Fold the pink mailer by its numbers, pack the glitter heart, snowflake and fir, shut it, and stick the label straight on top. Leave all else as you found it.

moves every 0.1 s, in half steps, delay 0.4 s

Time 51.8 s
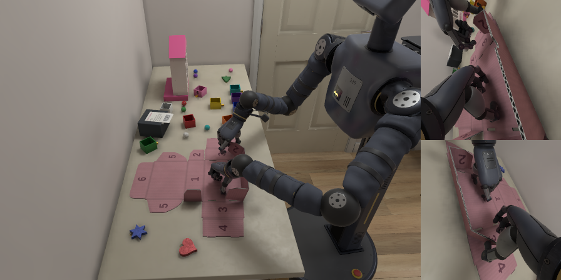C539 R514706487495600501432497427030t516515607i516578608m506543574r490540566l479539560e583694555 L503716449465594493520500402030t515485607i516422607m506456574r490459566l478461560e577658374

R522504454500468487500t500501499
R527508456500470487500 Lt503501501i500497503
R533514463500470487500e494500473
R537518464500470487500t501500500 Lt503502501
R539522471502472487500i500501500
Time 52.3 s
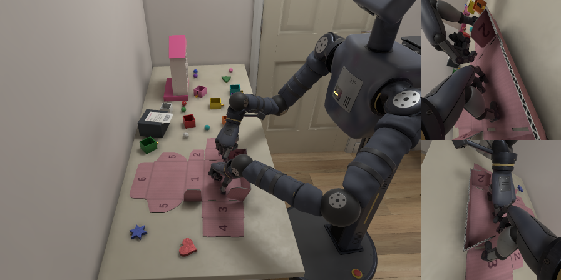C539 R515704474503600501458502409030t515515607i516578608m506543574r490540566l479539560e571690548 L503716449465594493520500402030t515484607i516422607m506456574r490459566l478461560e577658374

R532522482503478489500e493496498 Lt503502501
R500508500501498498500e493494511
R463490515498518507500t501499500 Li499497502
R447484524497528511500
R447488531499530511500
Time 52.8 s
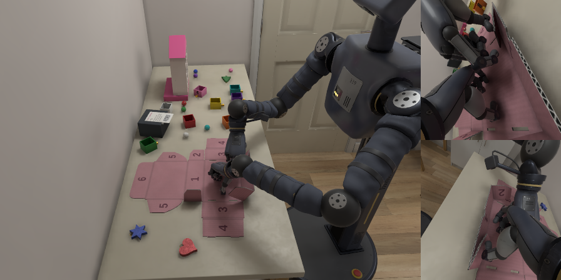C539 R527707465513599504484506401030t515516607i516578607m506543574r490540566l479539560e569689542 L503716449465594493520500402030t516484607i516422607m506456574r490459566l478461560e577658374

R455494537499530511500
R460498539499532511500 Li499496503
R463506543500532508500 Lt503502501
R471508542500530508500
R482510545500530508500
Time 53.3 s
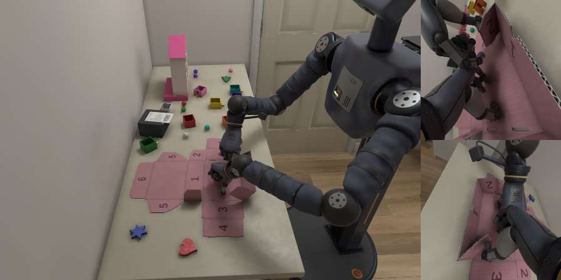C539 R519704470506600502467504406030t516515607i517578607m506543574r490540566l479539560e568688546 L503716449465594493520500402030t516484607i516422607m506456574r490459566l478461560e577658374

R487510541500530508500
R491508526501518504500
hold
R494504500500500500500 Li499495503
hold
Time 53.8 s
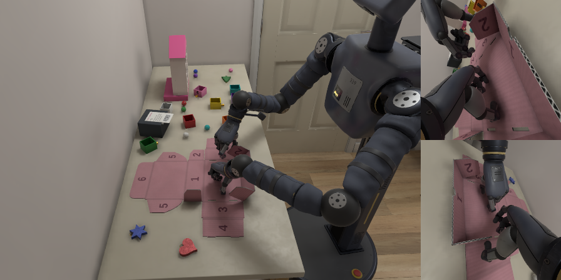C539 R513704482497600501441499419030t516515607i516578607m506543574r490540566l479539560e574690553 L503716449465594493520500402030t516484607i516422607m506456574r490459566l478461560e577658374

Li499495502
hold
hold
R491506498
R489508497 Lt504502501i499495503
R489510497
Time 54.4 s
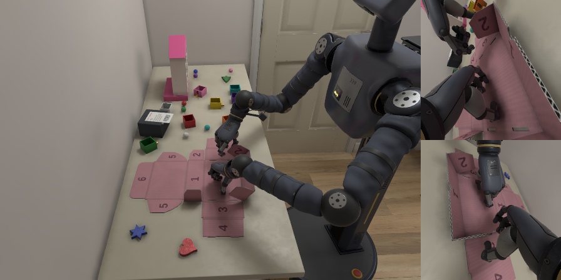C539 R513705484496600501437498422030t516515607i516578607m506543574r490540566l479539560e577691555 L503716449465594493520500402030t516484607i516422607m506456574r490459566l478461560e577658374

Li499494503
hold
hold
R509474502496502501500 Lt504503501
R526446503489506505500
R539446499481508512500
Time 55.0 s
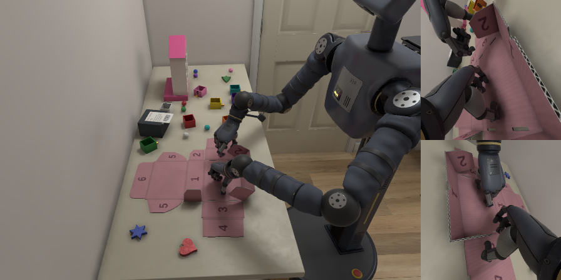C539 R512706484496600501437498422030t516515607i516578607m506543574r490540566l479539560e577691555 L503716449465594493520500402030t516484607i516422607m506456574r490459566l478461560e577658374

R546464494474510516500
R545480490470512519500
R541490490468512520500e605526508
R534500488468512520500e614520503 Li499493503
R529510485470512519500e616512503
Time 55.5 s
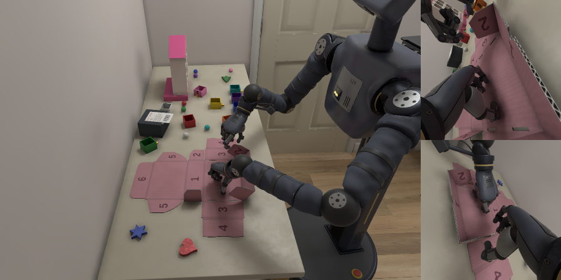C539 R519696483488599491435486426030t516515607i516578607m506543574r490540566l479539560e581692557 L503716449465594493520500402030t516484607i516422607m506456574r490459566l478461560e577658374

R524518484470512519500e615504499
R520524483471512521500e611498494
R513530479469514522500e602494486
R507538475470512519500e585492478
R495546470476510516500e552496472
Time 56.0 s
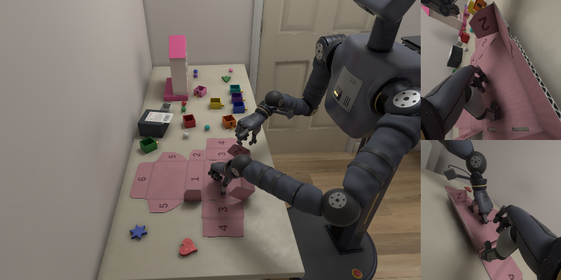C539 R529693479467589467433454442030t516515607i516578607m506543574r490540566l479539560e608698559 L503716449465594493520500402030t516485607i516422607m506456574r490459566l478461560e577658374

R480546468482508510500e517504468 Li499492503
R466524477496504495500e485512465
R459498487509500481500e458516465
R457486494515500474500e438516475
R459490496517500472500e423514486 Lt503503501
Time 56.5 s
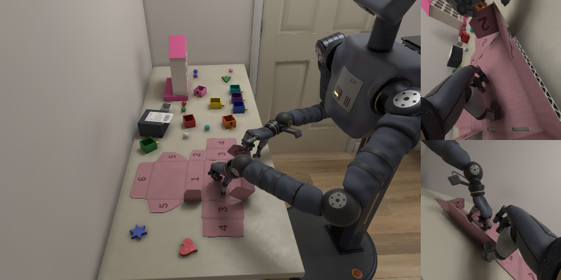C539 R532702472449571452438430463030t516515607i516578607m506543574r490540566l479539560e632697554 L503716449465594493520500402030t516485607i516422607m506456574r490459566l478461560e577658374

R458496498517500472500e411508496
R462500499513500475500t499500500e414502505
R488502502503500495500e468496524
R518506503491500517500t499501500e536494535
R534512502483500528500e576492531
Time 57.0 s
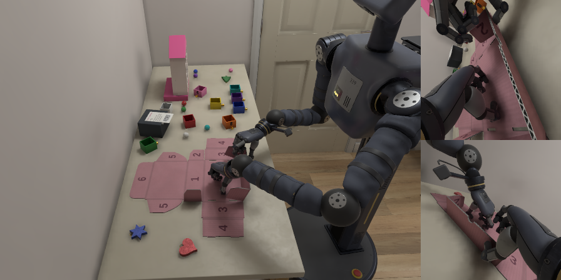C539 R523701470462583459427446459031t516515607i516578607m506543574r490540566l479539560e620700547 L503716449465593493520500402030t516485607i516421607m506456574r490459566l478461560e577658374

R534514502483500528500
R517512501489500518500
R502506499
R494504500 Lt502502501i499493502
hold
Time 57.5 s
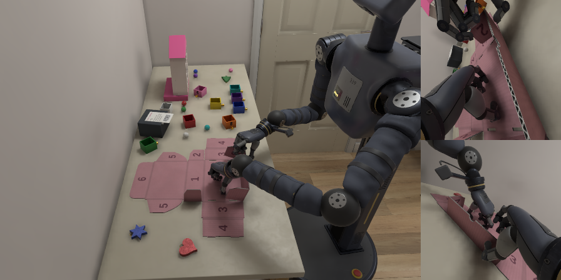C539 R526702470456578456431439461030t516516607i516578607m506543574r490540566l479539560e618700552 L503716449465593493520500402031t516485607i516421608m506456574r490459566l478461560e577658374

R492500502501500498500
R494476516505506494500
R493454531512510490500
R478456538519516486500e468506491 Li499494503
R458470540522520483500e433508493
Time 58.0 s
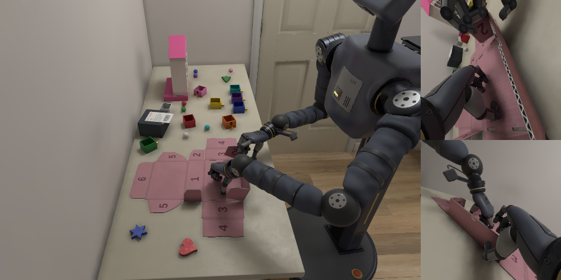C539 R528702470452574453434434463030t516516607i516578607m506543574r490540566l479539560e624698554 L503716449465594493520500402031t516484607i516421607m506456574r490459566l478461560e577658374

R443484540524524482500e415506490 Lt502503502i499495503
R438494538526524482500e414504478
R434504537525524480500e407498482
R427512537525524480500e405492483
R421520536526524482500e410488477
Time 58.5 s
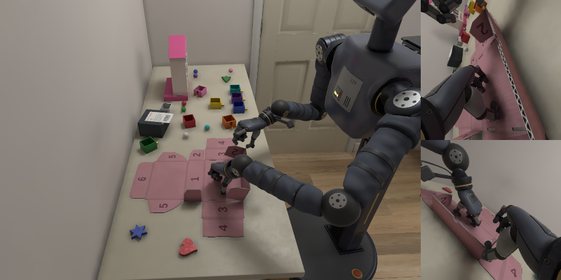C539 R523693480455584470423447464030t516516607i516578607m506543574r490540566l479539560e618700552 L503716449465594493520500402031t516484607i516421607m506456574r490459566l478461560e577658374

R417526536526524482500e409480482
R410532535525522480500e407474489 Lt501503502
R402540536525522480500e415472480
R402548534524522482500e426470476 Li499495502
R405550531521520485500e426462489
